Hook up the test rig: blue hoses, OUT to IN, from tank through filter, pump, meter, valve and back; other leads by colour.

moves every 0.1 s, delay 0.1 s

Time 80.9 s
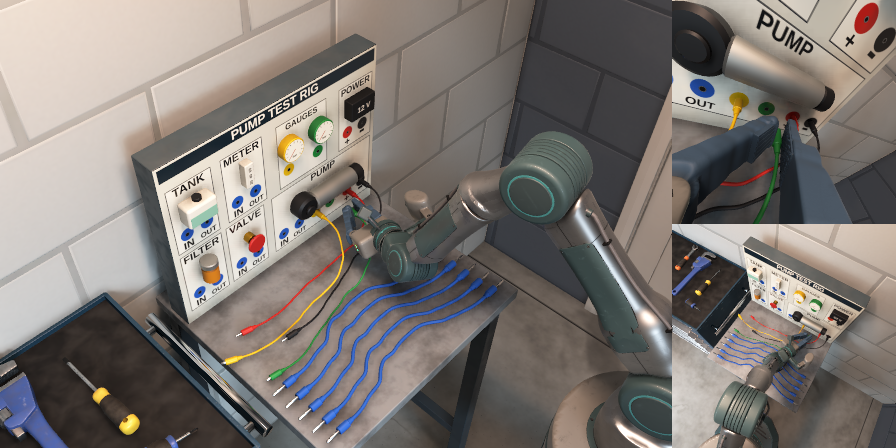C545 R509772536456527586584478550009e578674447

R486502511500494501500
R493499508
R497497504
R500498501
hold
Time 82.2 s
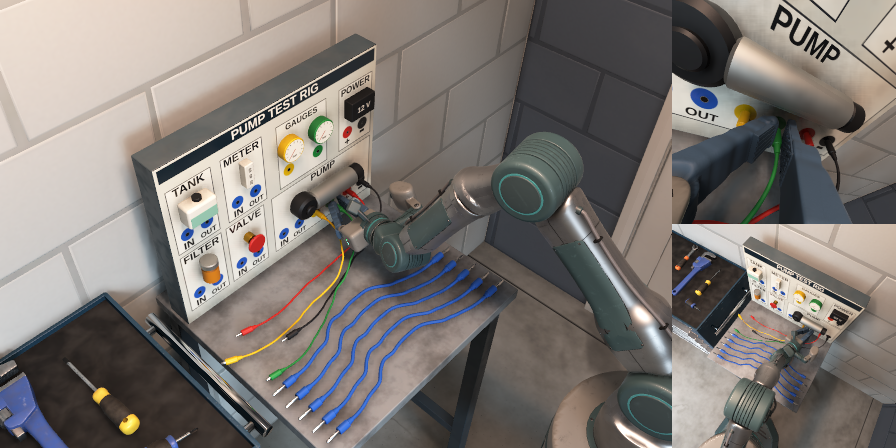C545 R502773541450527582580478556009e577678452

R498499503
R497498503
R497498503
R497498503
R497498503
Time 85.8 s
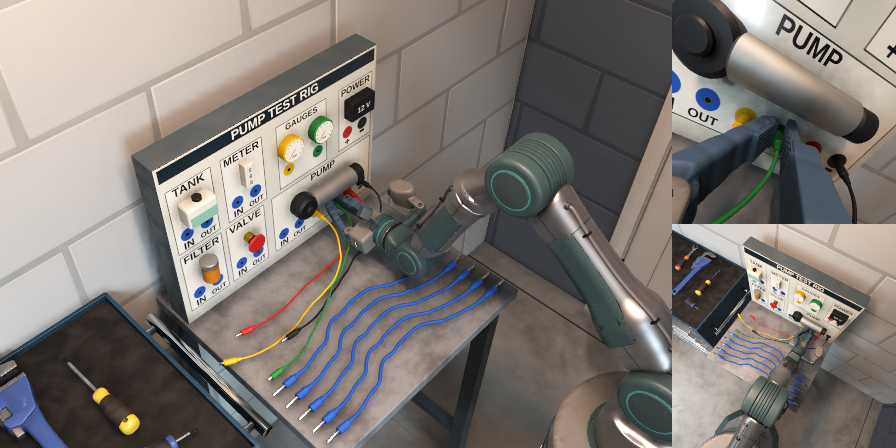C545 R499773544432509573570479568009e577686462

R493498506
hold
hold
R498498502
R502498499500500500510
R503498499500500500507
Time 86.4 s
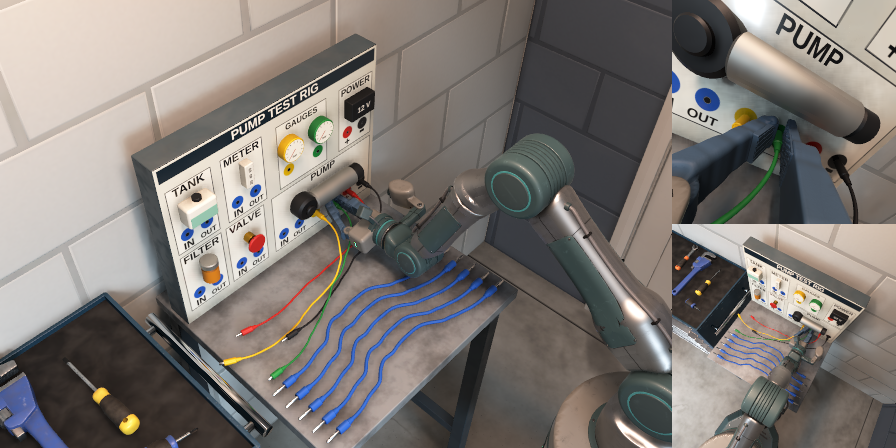C545 R499773544432509573570479568009e577686462

R504498499
R506497496
R508496492
R514494485500500497500
R519492478499501493504
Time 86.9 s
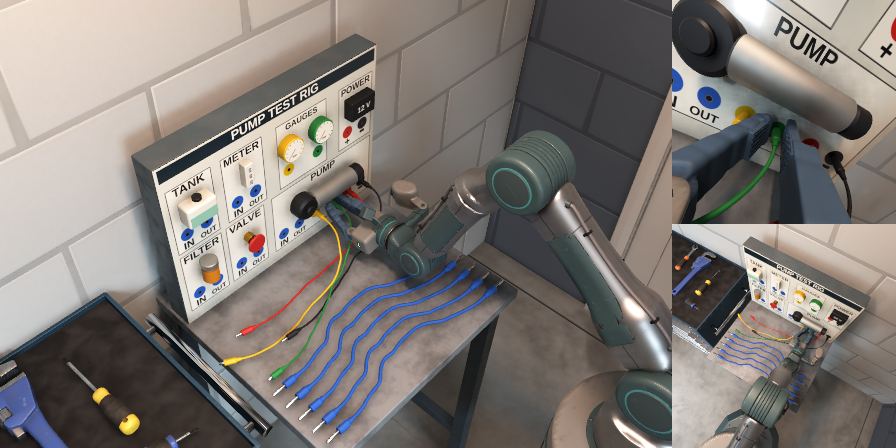C545 R501773542432509573570478568016e578684462

R520486472499503485500
R517481469498504477517
R507476466497501474500
R496476464496498475504
R489483466495496478500
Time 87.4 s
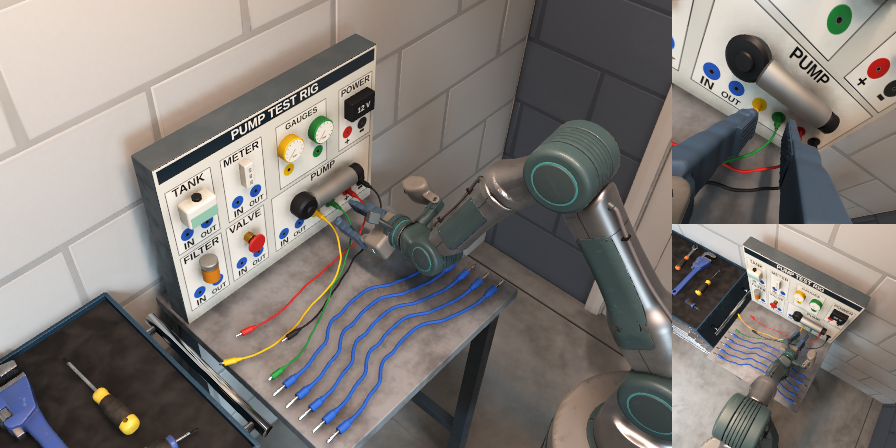C545 R509765527441531574562459567034e588667445

R486492467493494481500
R483499464490490484500
R479503458487485487500
R477505454485480490500
R477508454485478491503
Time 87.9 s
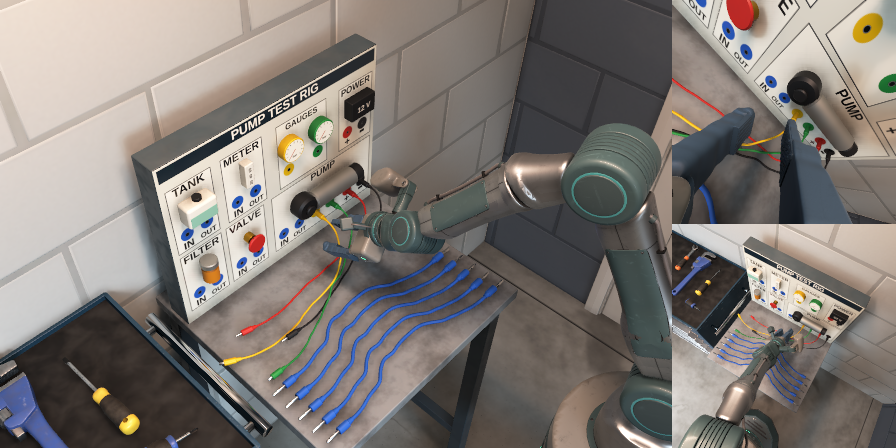C545 R501762507445560558535453581038e594659431

R478508456486478493500
R479507458486479495500
R480505459486478497500
R481505461487478498500
R483504464488480502500
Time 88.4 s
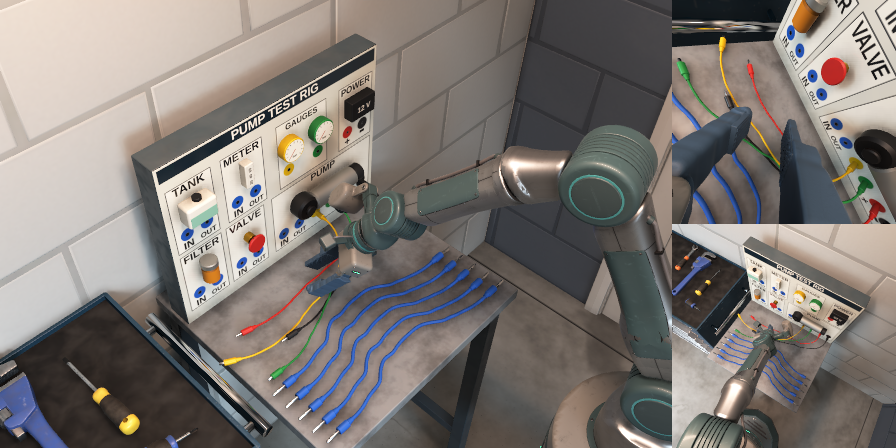C545 R488767483438577516494474596041e592660432

R484504467488481506500
R485503469488482511500
R485503470488483513500
R484503470489483515500
R484503468489483516500
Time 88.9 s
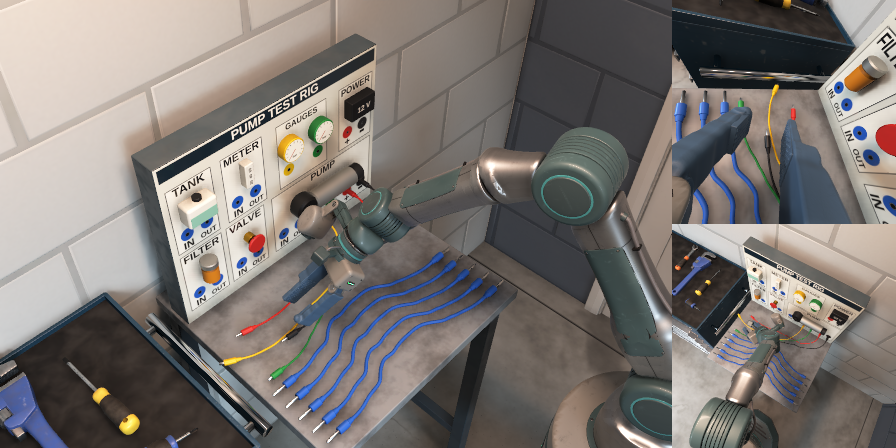C545 R478769465430568477461492592041e585665438

R484504467489484517500
R484506467490486518500
R486513472491488518500
R489520479493491515500
R493524490496495509500
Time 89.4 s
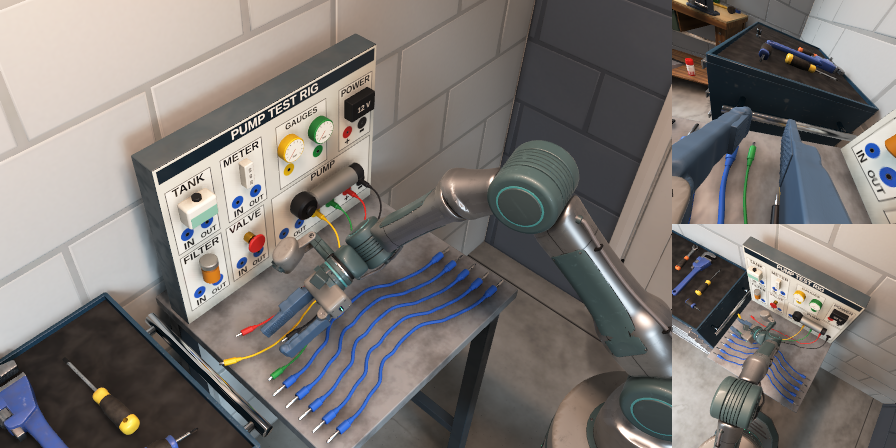C545 R469771447425538446439491579041e572678446

R498523497
R501517500499500501500
R501510501
R501505501
hold
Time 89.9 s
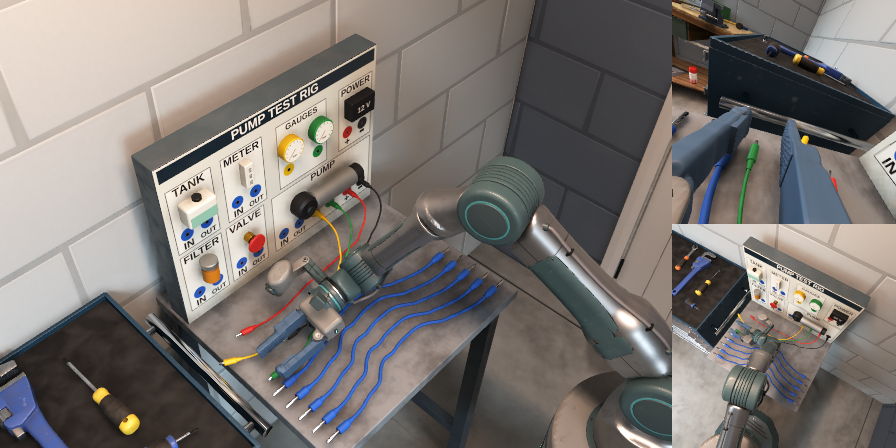C545 R466782445424529442437489577041e565689450

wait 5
R502498500
hold
hold
R501498500
hold
R502498500500500500474
R503500499
R505501498
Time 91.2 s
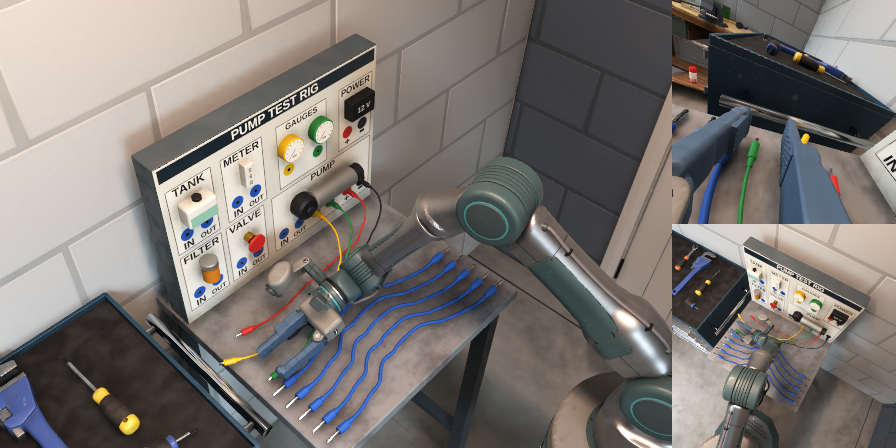C545 R466782445424529442437489577041e565689450

R506501497
R506501497
R505502497
R505502497
R505502497
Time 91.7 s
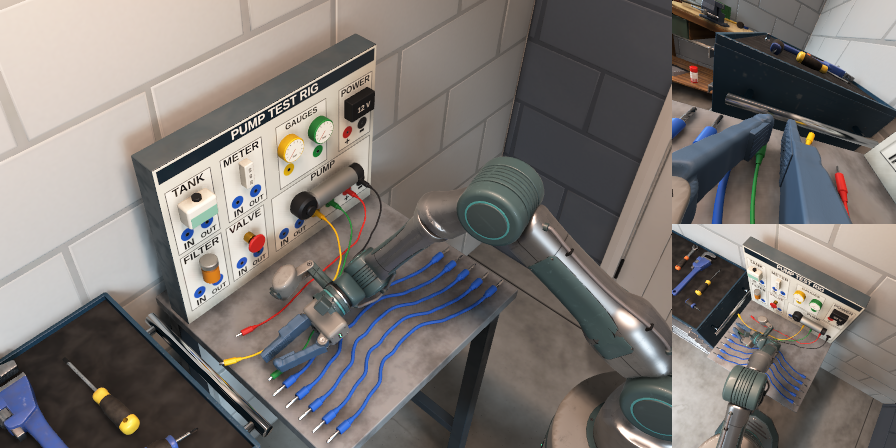C545 R468784443424529442437489577015e565688450

R504503498
R503504499
R502504499
R502504499
R501504500
